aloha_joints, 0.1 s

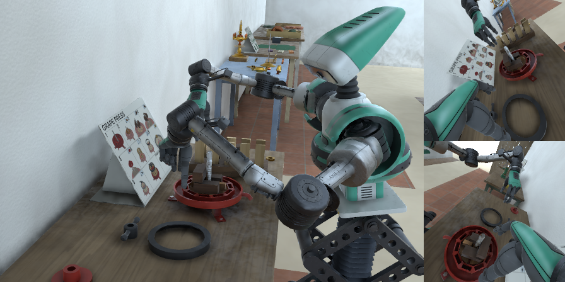R joints 98 52 -73 96 118 -79 -26, 478 -121 236, -20 4 -98, 25 97 -1, 96, tips 15 -8 124, 24 102 125, 6 102 125, -10 40 66, -22 39 59. L joints 73 50 -41 92 98 -89 -38, 528 203 213, 1 -1 -100, -25 97 -1, 96, tips 15 9 124, 24 -102 125, 7 -102 125, -10 -40 66, -22 -39 59. Torso joints 214. Base. Camera 436 1351 697, 1 -95 -32, -100 -2 4
[1.282, 0.879, -0.718, 1.613, 1.711, -1.559, -0.670, 1.00, 0.015, 0.009, 0.124, 0.024, -0.102, 0.125, 0.007, -0.102, 0.125, -0.010, -0.040, 0.066, -0.022, -0.039, 0.059, 1.709, 0.907, -1.271, 1.683, 2.058, -1.380, -0.454, 1.00, 0.015, -0.008, 0.124, 0.024, 0.102, 0.125, 0.006, 0.102, 0.125, -0.010, 0.040, 0.066, -0.022, 0.039, 0.059, 0.214, 0.000, 0.000, 0.000]

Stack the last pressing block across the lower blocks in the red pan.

[1.281, 0.880, -0.717, 1.614, 1.711, -1.559, -0.670, 0.99, 0.015, 0.008, 0.124, 0.024, -0.102, 0.125, 0.007, -0.102, 0.125, -0.010, -0.040, 0.066, -0.021, -0.039, 0.059, 1.709, 0.907, -1.271, 1.685, 2.057, -1.379, -0.452, 0.99, 0.015, -0.009, 0.124, 0.023, 0.103, 0.125, 0.006, 0.103, 0.125, -0.010, 0.040, 0.065, -0.021, 0.039, 0.059, 0.214, 0.000, 0.002, -0.099]
